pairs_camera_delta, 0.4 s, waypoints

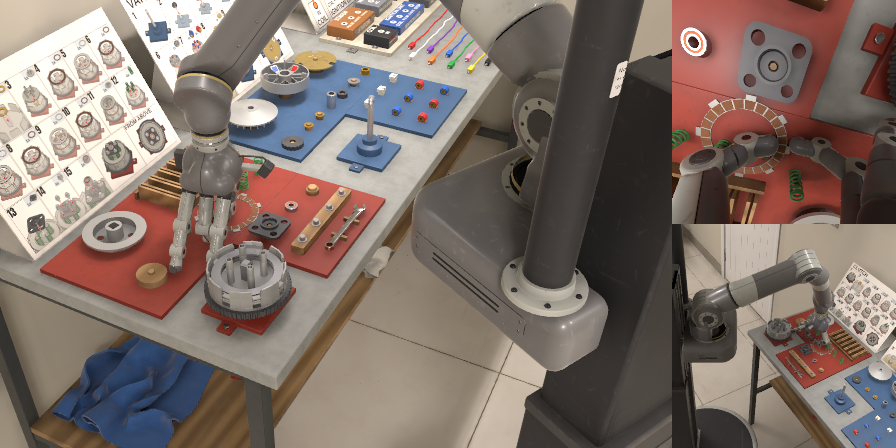R -203 8 1370, -1 79 62, -23 60 -77, 13, tips 0 -19 158, 30 122 160, 0 17 160, -30 124 157. Base. Camera 862, 1 -79 -61

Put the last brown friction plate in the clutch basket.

position x=+0 y=+0 z=+0 grip=-12 thumb thumb_x=+0 thumb_y=+6 thumb_z=+0 index index_x=+0 index_y=+3 index_z=-3 middle middle_x=+0 middle_y=-8 middle_z=+0 ring ring_x=+0 ring_y=+1 ring_z=+0 | base forward=+0 left=+0 turn_left=+0.0
